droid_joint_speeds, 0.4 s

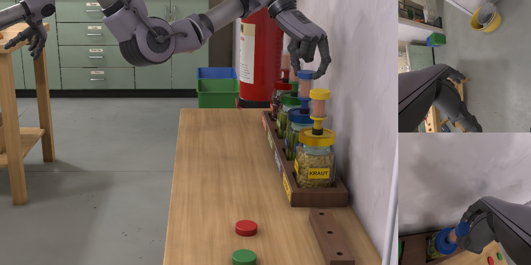R joints 24 16 85 -23 -100 70, 515 -490 231, -1 -3 -100, 13 -99 3, 31, tips 13 24 124, 22 69 125, 5 71 125, -12 44 55, -28 40 50. L joints -16 15 124 -20 -101 -1, 274 436 180, -48 48 -73, -87 -29 39, 96, tips 15 12 123, 26 -105 124, 5 -106 125, -16 -106 122, -40 -102 103. Torso joints 738. Base. Camera -479 -1228 507, 63 70 -33, 74 -67 0

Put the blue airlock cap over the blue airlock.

[-0.02, -0.01, -0.01, -0.02, 0.03, 0.02, 0.83, 0.000, 0.000, 0.000, 0.000, 0.000, 0.000, 0.000, 0.000, 0.000, 0.000, 0.000, 0.000, 0.000, 0.000, 0.000, 0.00, 0.00, 0.00, 0.00, 0.00, 0.00, 0.00, 0.000, 0.000, 0.000, 0.000, 0.000, 0.000, 0.000, 0.000, 0.000, 0.000, 0.000, 0.000, 0.000, 0.000, 0.000, 0.000, 0.000, 0.000, 0.000]
